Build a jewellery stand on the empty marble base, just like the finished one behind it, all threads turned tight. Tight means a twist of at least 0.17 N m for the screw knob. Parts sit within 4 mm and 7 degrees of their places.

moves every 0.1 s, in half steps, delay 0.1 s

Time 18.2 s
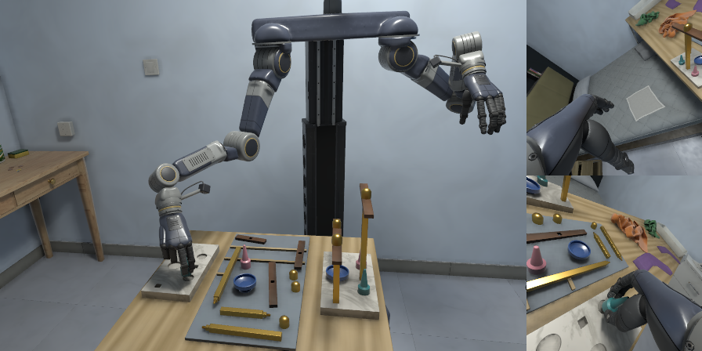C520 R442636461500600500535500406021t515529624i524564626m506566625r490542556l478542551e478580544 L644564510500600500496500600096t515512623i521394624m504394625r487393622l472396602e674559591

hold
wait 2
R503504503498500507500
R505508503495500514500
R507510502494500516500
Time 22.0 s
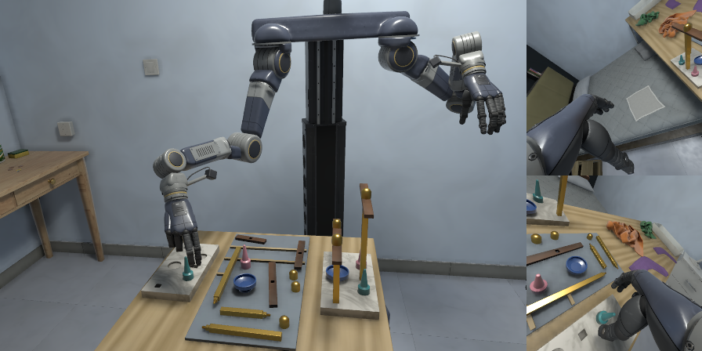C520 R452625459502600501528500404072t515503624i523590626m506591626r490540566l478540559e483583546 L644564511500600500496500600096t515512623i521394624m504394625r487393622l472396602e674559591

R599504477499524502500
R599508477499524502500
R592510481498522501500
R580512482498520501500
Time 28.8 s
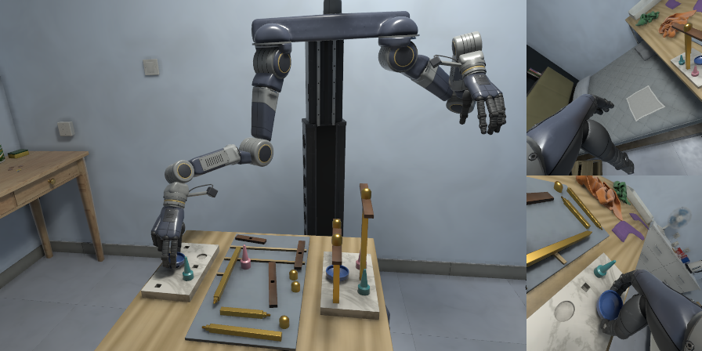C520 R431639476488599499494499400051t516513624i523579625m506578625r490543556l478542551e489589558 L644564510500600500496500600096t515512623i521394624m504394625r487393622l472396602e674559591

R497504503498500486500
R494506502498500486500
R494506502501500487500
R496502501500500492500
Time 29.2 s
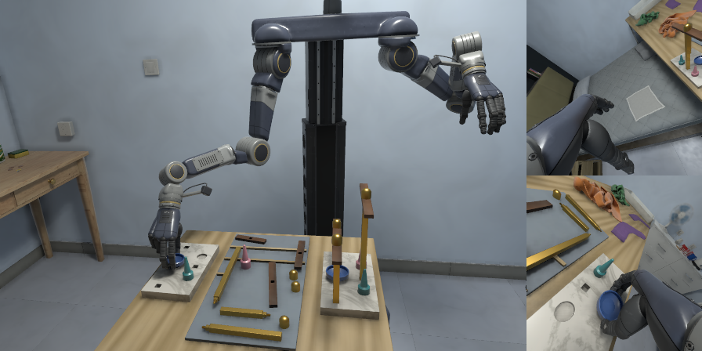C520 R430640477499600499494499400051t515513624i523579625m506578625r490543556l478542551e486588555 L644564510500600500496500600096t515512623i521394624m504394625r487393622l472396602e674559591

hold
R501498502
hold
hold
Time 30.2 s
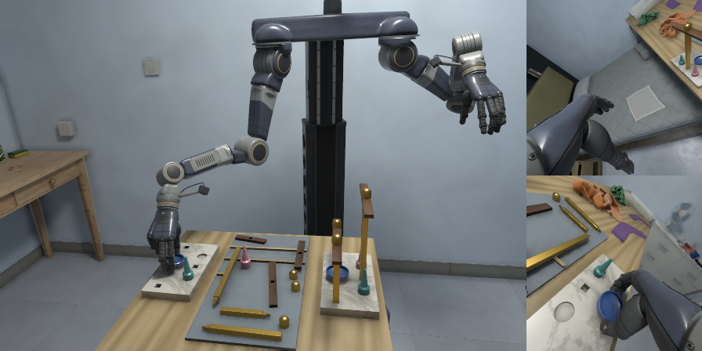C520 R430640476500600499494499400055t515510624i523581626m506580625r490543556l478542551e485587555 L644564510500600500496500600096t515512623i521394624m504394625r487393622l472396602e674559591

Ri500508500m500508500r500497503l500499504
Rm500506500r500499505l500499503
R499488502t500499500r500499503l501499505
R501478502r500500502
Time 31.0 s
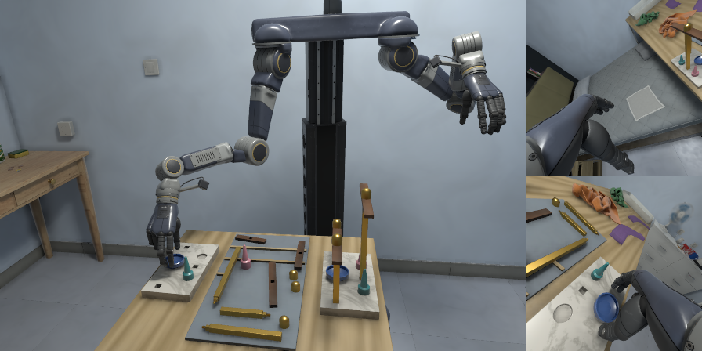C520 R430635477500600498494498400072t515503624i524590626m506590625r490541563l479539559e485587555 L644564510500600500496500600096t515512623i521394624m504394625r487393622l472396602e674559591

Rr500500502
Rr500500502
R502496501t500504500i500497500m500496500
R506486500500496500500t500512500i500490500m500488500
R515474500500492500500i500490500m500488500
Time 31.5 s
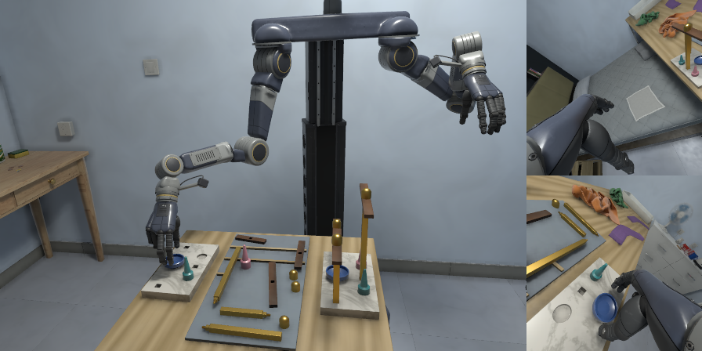C520 R430634477501600498494498400070t515504624i524590626m506589625r490541566l479539560e485587555 L644564510500600500496500600096t515512623i521394624m504394625r487393622l472396602e674559591

R527450501500486500500t500510500i500490500m500494500
R544432502500480500500t500503500i500496500m500496500
R563430503500476500500t500502500i500496500m500497500
R580440503502472499500m500499500
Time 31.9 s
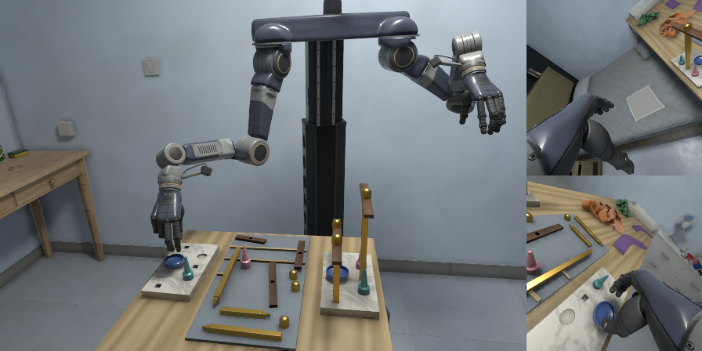C520 R438622476500600498507498400046t515516625i524578626m506577625r490541566l479539560e487588556 L644564510500600500496500600096t515512623i521394624m504394625r487393622l472396602e674559591

R594460503502472499500t500506499i500495499m500497499r500500499l500500499
R602480501502472499500t500502500i500498500m500499500r500499500l501500500
R604494502502472499500i500501500l501500500
R602502503500474500500i500502500r500500501
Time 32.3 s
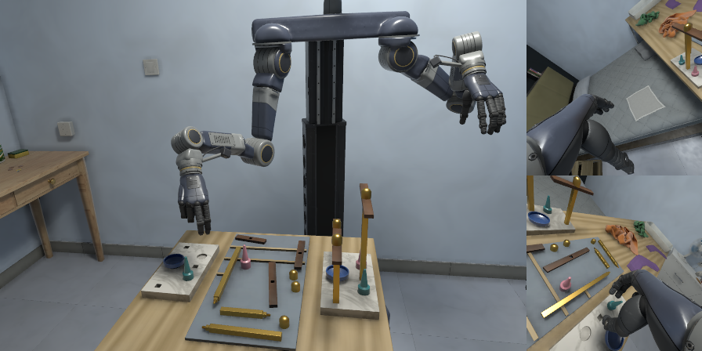C520 R459615476500600500528500404040t515519624i524574625m506575625r490540565l479539559e492590559 L644564510500600500496500600096t515512623i521394624m504394625r487393622l472396602e674559591

R594516503500476500500i500501500
R581526500500480500500
R550530501499488498500
R519528501499494498500
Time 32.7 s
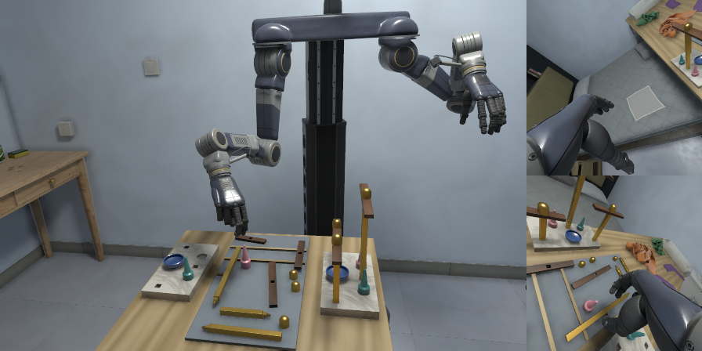C520 R478618476499600500542500409042t515519624i524576626m506575625r490540566l479539559e497592563 L644564511500600500496500600096t515512623i521394624m504394625r487393622l472396602e674559591

R502516501
hold
hold
hold
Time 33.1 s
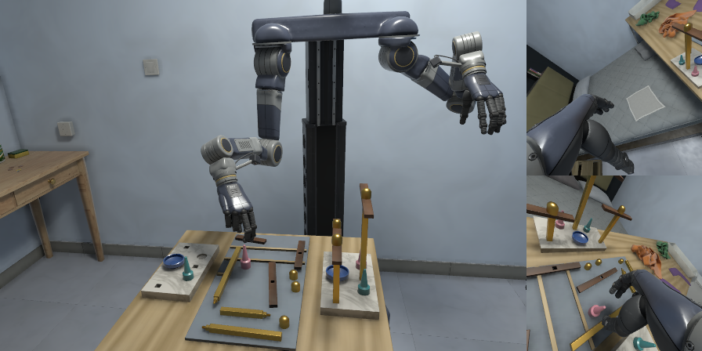C520 R480622476500600500545500411042t515519624i524575626m506575625r490540566l479539559e498592564 L644564510500600500496500600096t515512623i521394624m504394625r487393622l472396602e674559591

R499500502
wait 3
R499512502
R499530502
R499552502
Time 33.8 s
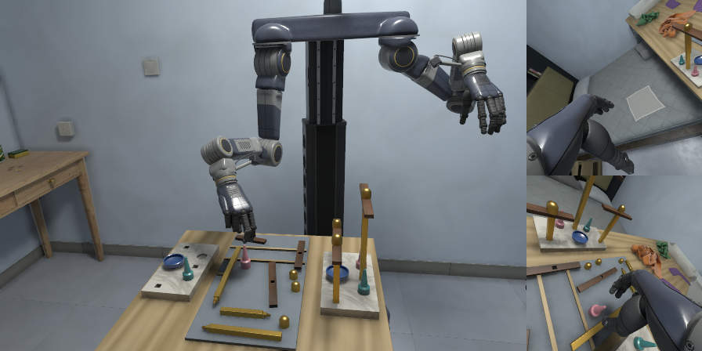C520 R480623476500600500545500411042t515519624i524575626m506575625r490540566l479539559e498592564 L644564510500600500496500600096t515512623i521394624m504394625r487393622l472396602e674559591

R499568502
R499568502
R501556502
R500536500
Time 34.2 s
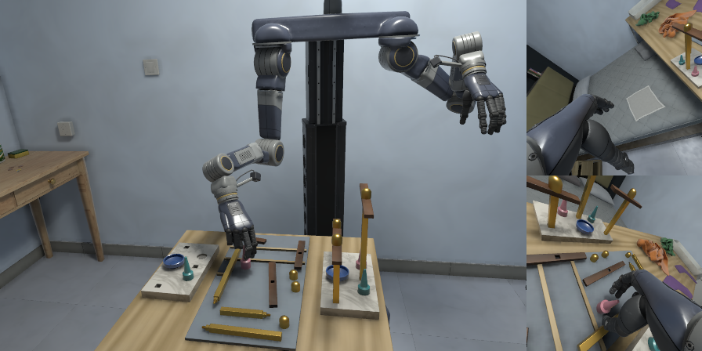C520 R480637477500600500545500411042t515519624i524575626m506575625r490540566l479539559e499593566 L644564510500600500496500600096t515512623i521394624m504394625r487393622l472396602e674559591

R500520500
hold
R499502502
hold
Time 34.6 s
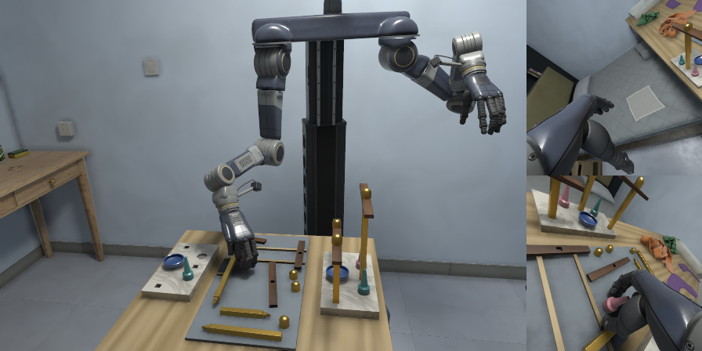C520 R480643476500600500545500411042t515519624i524575626m506575625r490540566l479539559e499593567 L644564510500600500496500600096t515512623i521394624m504394625r487393622l472396602e674559591

hold
R501498502t500505500i500495500m500496500
Rm500495500
Rt500505500i500494500m500495500
Rt500505500i500494500m500495500
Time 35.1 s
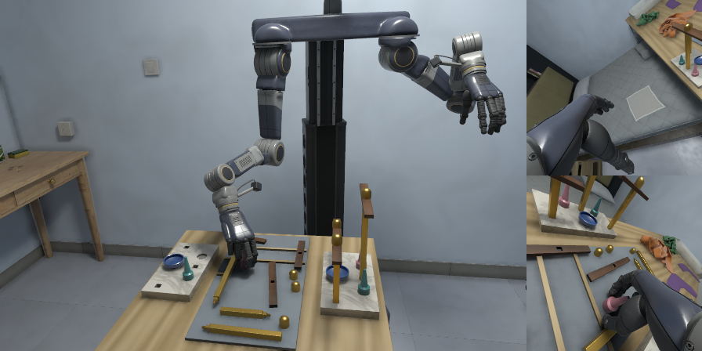C520 R480643476500600500545500411035t515522624i524572626m506572625r490540566l479539559e499593567 L644564510500600500496500600096t515512623i521394624m504394625r487393622l472396602e674559591

Rt500504500i500494500m500495500
Rt500504500i500494500m500495500
Rt500505500i500494500m500495500
Rt500501500i500498500m500499500
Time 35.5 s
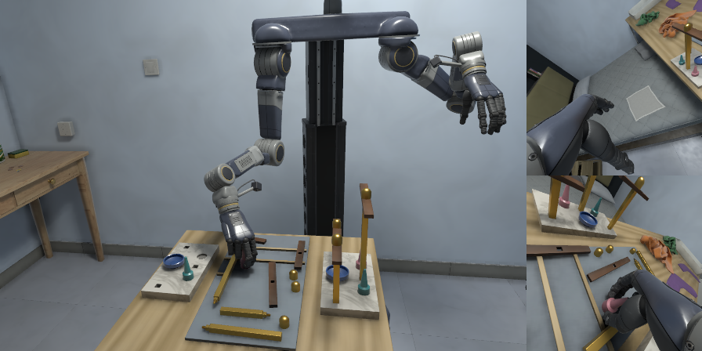C520 R480643476500600500545500411024t515526625i524564626m506566625r490540566l479539559e499593567 L644564510500600500496500600096t515512623i521394624m504394625r487393622l472396602e674559591

Rt500506498i500497499m500498499r500500499
Rt501512497i499495498m500496498r500500497l500500498
R499498502t501516495i499493497m500494497l500500497
R499486502t501510497i499495498m500496498r500500497
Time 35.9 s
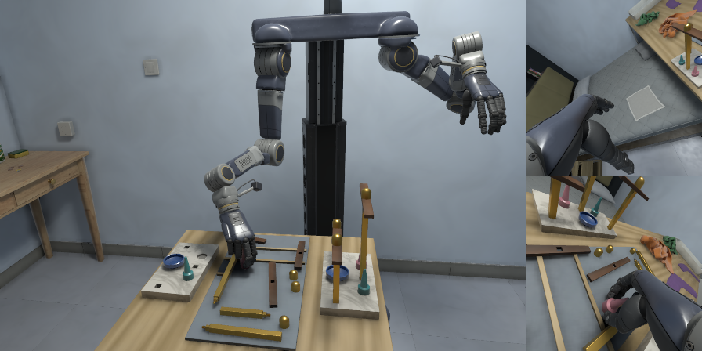C520 R480643476500600500545500411022t515528624i524563626m506565625r490540564l479539558e500593567 L644564510500600500496500600096t515512623i521394624m504394625r487393622l472396602e674559591

R497468503r500500497l501500497
R488444503500498500500t501509498r500500497
R475432509r500500497l500500498
R441452520500494500500r500500497l500500498
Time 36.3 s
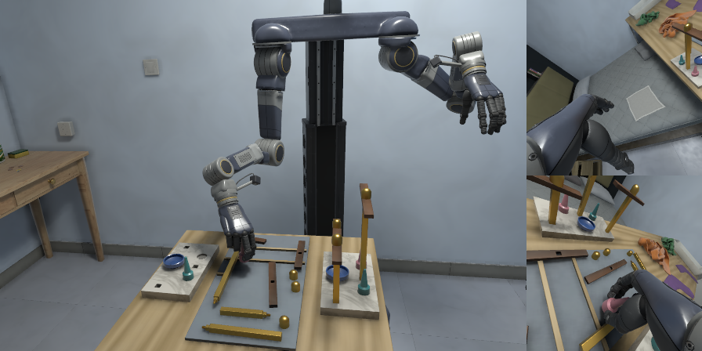C520 R479636477500600500545500411021t515528624i524563625m506565625r491540561l480539555e499593566 L644564510500600500496500600096t515512623i521394624m504394625r487393622l472396602e674559591

R411482531500492500500
R399496534500492500500t501512497m500495498r499501498l500501498
R399502534502490499500t501510498e452484478
R414512528502492499500m500496499
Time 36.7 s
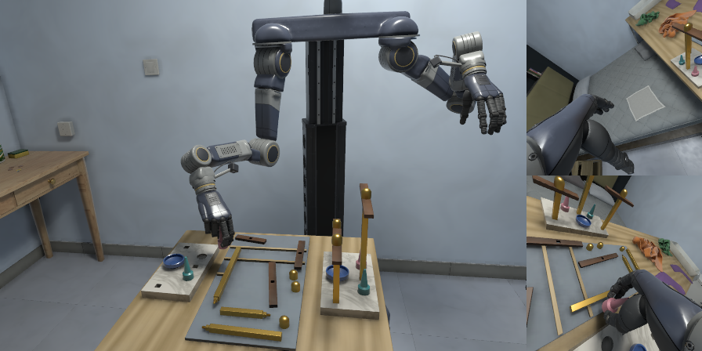C520 R460630483500600499550500414021t515528624i524563625m506565625r490540558l479540552e490590561 L644564510500600500496500600096t515512623i521394624m504394625r487393622l472396602e674559591

R434522523500494500500r500501499l500501499
R466528513
R491526505
R501516502r500501499l500501499
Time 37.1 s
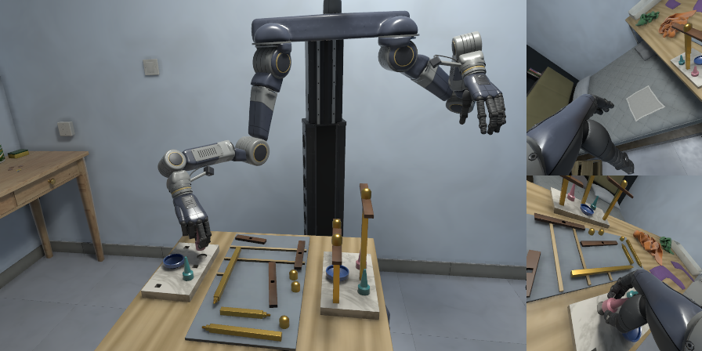C520 R448634487500600500554500416022t515528624i524563625m506565625r490541557l478541552e486589559 L644564510500600500496500600096t515512623i521394624m504394625r487393622l472396602e674559591

R501504502
R501500502
hold
hold
R502500501499500504500
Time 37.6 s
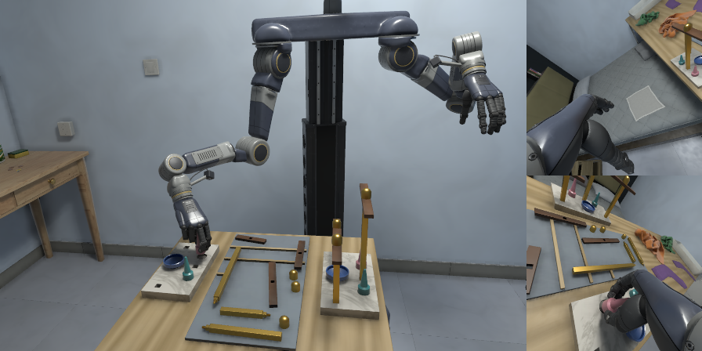C520 R448636487500600500554500416022t515528624i524563625m506565625r490542556l478542551e486589559 L644564510500600500496500600096t515512623i521394624m504394625r487393622l472396602e674558591

R502504501496500509500
R504508501492500515500
R504508501490500517500
R504508501492500515500
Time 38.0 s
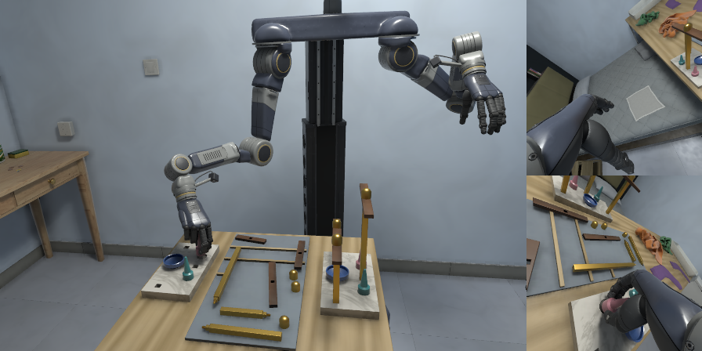C520 R448638487492600496554501416022t515528624i524563625m506565625r490542556l478542551e489590561 L644564510500600500496500600096t515512623i521394624m504394625r487393622l472396602e674558591

R502506501495500512500
R501506502
R501508502
R501506502
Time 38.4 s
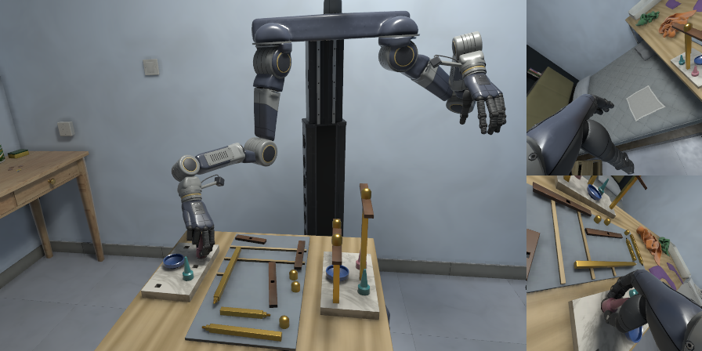C520 R449639487485599493554502416022t515528624i524563625m506565625r490542556l478542551e492591564 L644564510500600500496500600096t515512623i521394624m504394625r487393622l472396602e674558591

R503502503
R503502503501500498500
R503502503503500495500
R498502501506500490500
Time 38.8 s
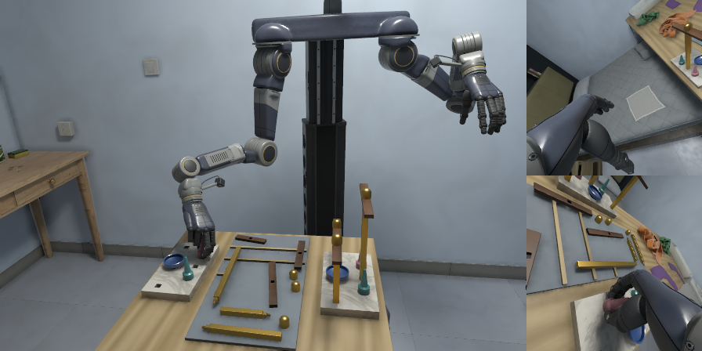C520 R449640487486599494554502416021t515528624i524563625m506565625r490542556l478542551e493591564 L644564510500600500496500600096t515512623i521394624m504394625r487393622l472396602e674558591

R494502500508500485500
R494504500510500485500
R493504498509500487500
R496502499504500493500
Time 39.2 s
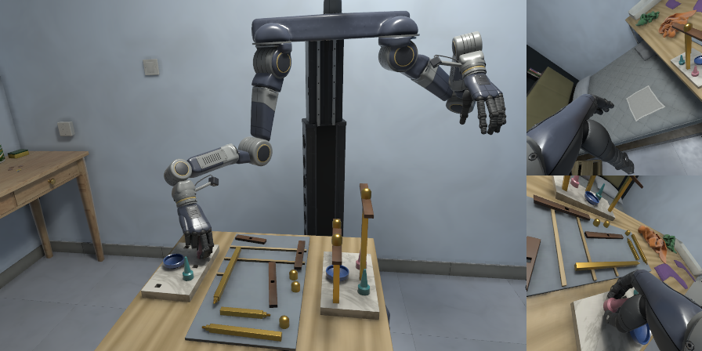C520 R449641487496600500554502416021t515528624i524563625m506565625r490542556l478542551e488590560 L644564510500600500496500600096t515512623i521394624m504394625r487393622l472396602e674558591

hold
Rt502512497m499494498r500501500
R501502502t502513497i499494499
Rt502514496
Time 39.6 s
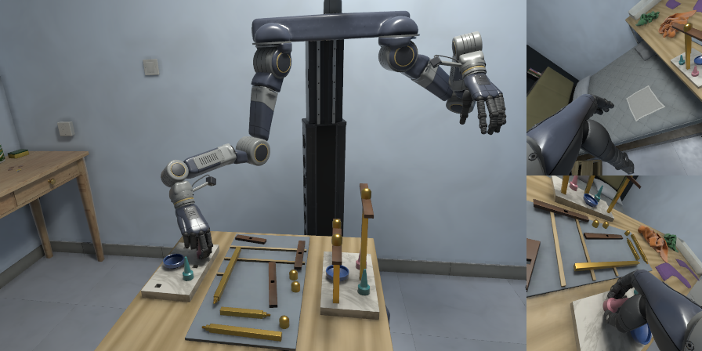C520 R448641487498600501554502416021t515528624i524563625m506565625r490543556l478542551e486589559 L644564511500600500496500600096t515512623i521394624m504394625r487393622l472396602e674559591

Rm500494498
hold
hold
Rt501507498i499497499m500497499
Rt499500500i500499500m499500500
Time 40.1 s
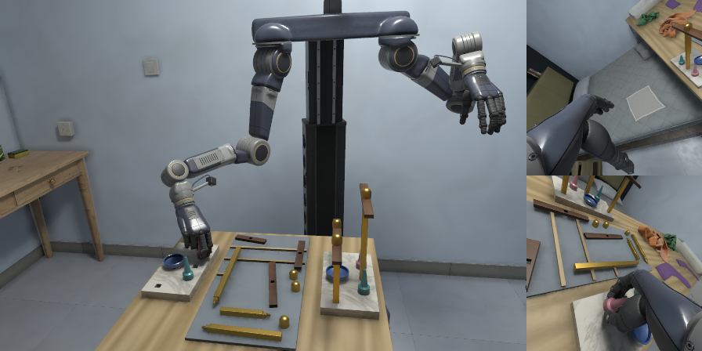C520 R448641487498600501554502416021t516528624i524563626m506565625r490543556l478542551e486589559 L644564511500600500496500600096t515512623i521394624m504394625r487393622l472396602e674558591

Rt500499500i500502500m500502500
Rt500498500i500503500m500503500
Rt500497500i500504500m500504500
Rt500492500i500509500m500508500r500499502l500499501
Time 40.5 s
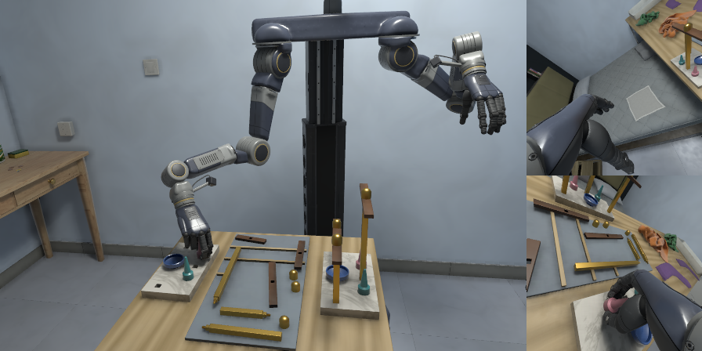C520 R448641487498600501554502416026t516526624i524566626m505567625r490543556l478542551e486589559 L644564510500600500496500600096t515512623i521394624m504394625r487393622l472396602e674558591

Ri500511500r500497503l501497503
R501498502i500511500m501505500r500498506l500499504
R501490502r500499504l500499503
R501478502i500501500l501499505
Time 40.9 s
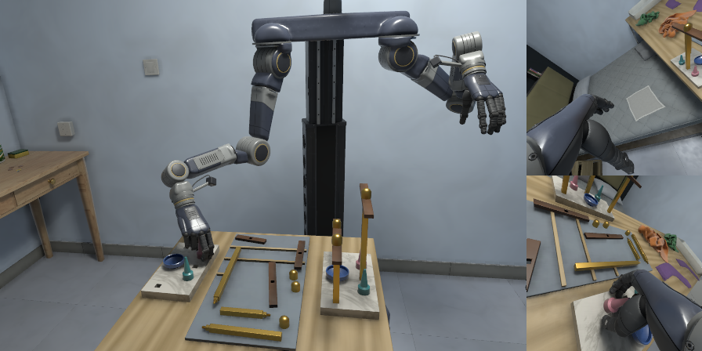C520 R449641487498600501554502416043t515518624i524578625m506575625r490540561l478540555e486589559 L644564510500600500496500600096t515512623i521394624m504394625r487393622l472396602e674558591

R498462501i500498500r500500502
R499450502i500497500l501500504
R499444502r500500502l500500502
R501444502r500500502
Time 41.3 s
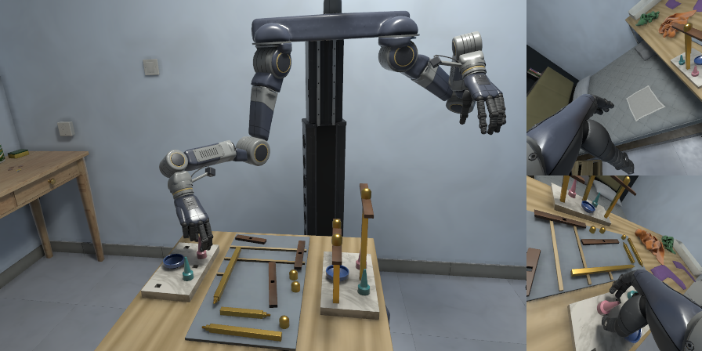C520 R448632487498600501554502416043t515518624i524576626m506575625r490540563l479539559e486589559 L644564510500600500496500600096t515512623i521394624m504394625r487393622l472396602e674558591

R500456500r500500502
R500472500
hold
R501496502
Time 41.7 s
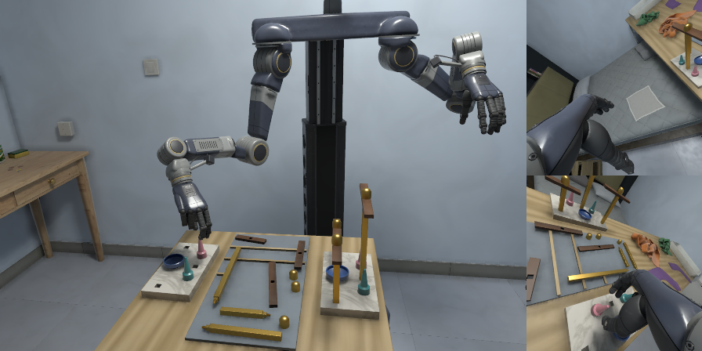C520 R448624487498600501554502416043t515518624i524576625m506575625r490540565l479539560e485588558 L644564510500600500496500600096t515512623i521394624m504394625r487393622l472396602e674558591

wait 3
Rt499497501i499504501m500496498
Rt499488502i497514502m499481487
Rt499478500i495522500m499473471
Rt500475498i493523497m500475457
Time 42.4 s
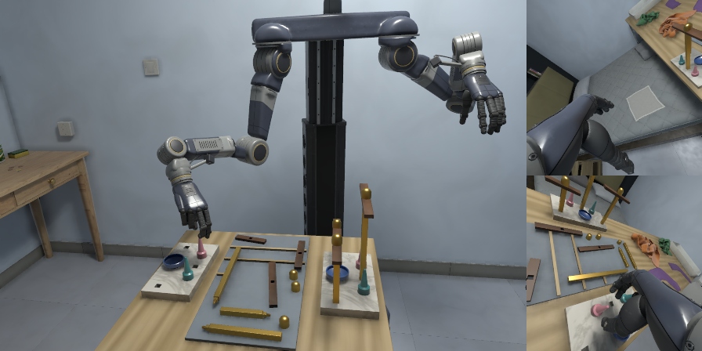C520 R449624487498600501554502416046t515513626i523582627m506568621r490540565l479539560e485588558 L644564510500600500496500600096t515512623i521394624m504394625r487393622l472396602e674558591

Ri494516496m501487469
Rt501491498
Rm500499494
Rm500501495
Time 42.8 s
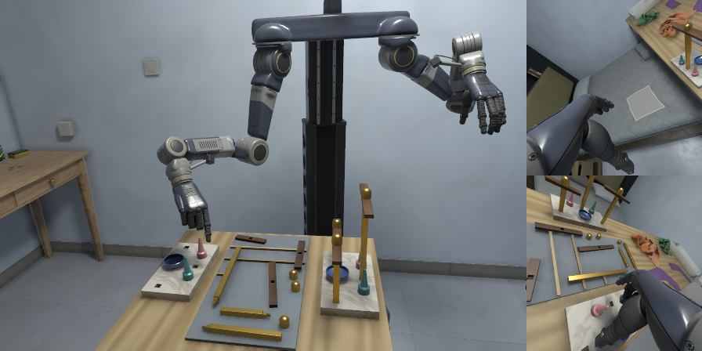C520 R449624487498600501554502416070t515489623i515606624m506543579r490540565l479539560e485588558 L644564510500600500496500600096t515512623i521394624m504394625r487393622l472396602e674558591

hold
hold
hold
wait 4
R500488500500502500500t500506501i500494502
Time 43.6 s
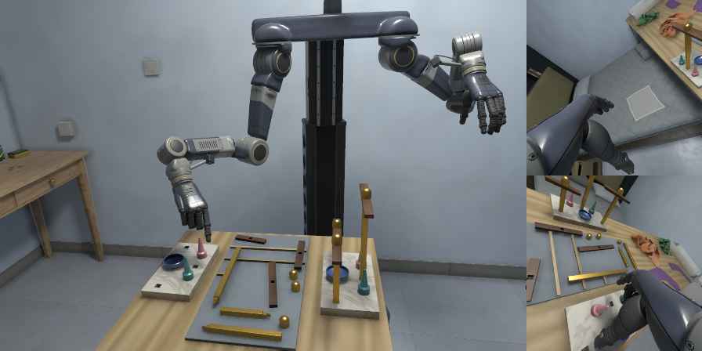C520 R449624487498600501554502416072t515488623i515606623m506544574r490540565l479539560e485588558 L644564510500600500496500600096t515512623i521394624m504394625r487393622l472396602e674558591

R504476493500506500500t500515501i500483502
R520478467497514503500t500515501i500483502
R535486440496522507500t500512500i500488500
R545494423496528507500t500512500i500490500
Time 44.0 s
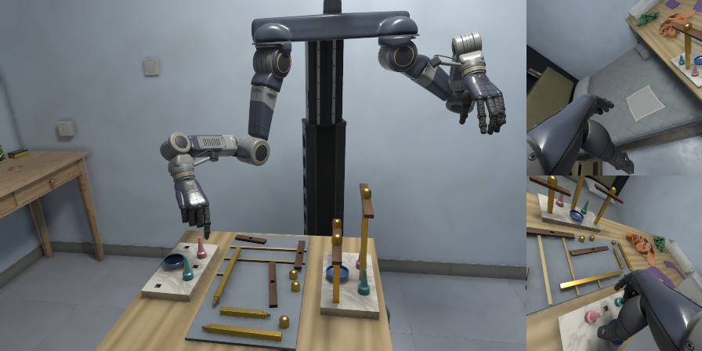C520 R451620481497600500547502412049t516503625i515589626m506544574r490540565l479539560e486588557 L644564511500600500496500600096t515512623i521394624m504394625r487393622l472396602e674558591

R549498416494530508500t500513500i500490500
R553500415494532510500t500512500i500489500
R553498413494532510500t500510500i500488500
R551498413496532509500t500509500i500494500
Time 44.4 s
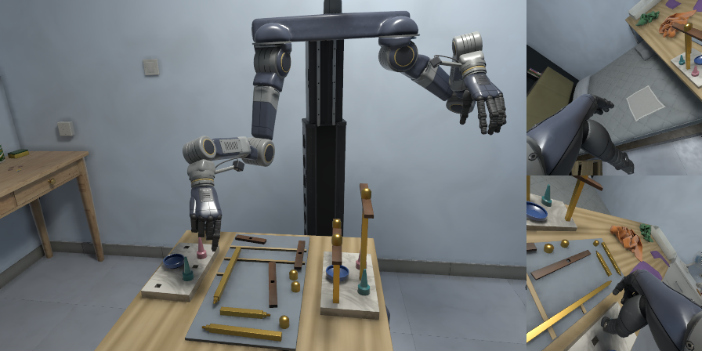C520 R462620462490599499525502403028t515517625i515576626m506544574r490540565l479539560e491588554 L644564510500600500496500600096t515512623i521394624m504394625r487393622l472396602e674558591

R551500413496532509500t500507500i500494500
R550498411497532511500t500503500i500496500
R550500411497532511500i500496499
R551504413497532511500t500506498i501492498m500500499r500500499l500500499
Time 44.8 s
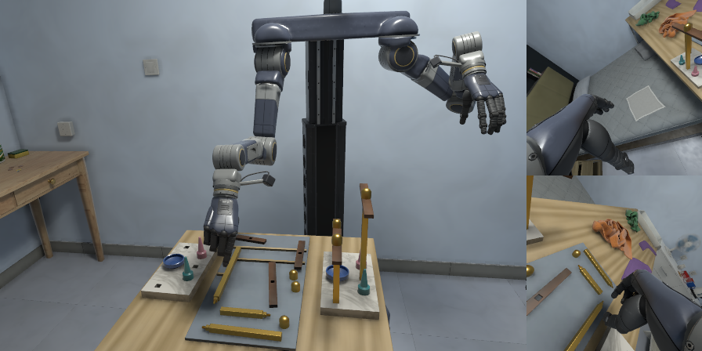C520 R473620442482598501501501400017t515525625i515569626m506544574r490540565l479539560e494585544 L644564510500600500496500600096t515512623i521394624m504394625r487393622l472396602e674558591

R548514420499530511500t500501500i500499500m500499500r500500501l500501500
R531540448498522507500m500500501
R511564480499512504500m500500501l500500501
R499558498
